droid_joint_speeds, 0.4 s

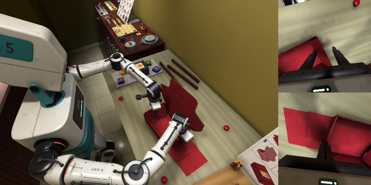R joints 85 22 -95 65 85 -72 22, 613 -134 17, 16 7 -98, -37 93 1, 2. L joints 90 11 -95 75 85 -97 65, 505 81 68, 0 23 -97, -1 97 23, 70. Torso joints 371. Base. Camera 382 -484 874, 6 67 -74, 97 -21 -11

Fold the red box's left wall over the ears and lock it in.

[0.00, 0.00, 0.00, 0.00, 0.00, 0.00, 0.00, 1.00, 0.07, -0.23, -0.16, -0.07, -0.21, -0.10, -0.47, 0.46, 0.002, 0.000, 0.000, 0.000]
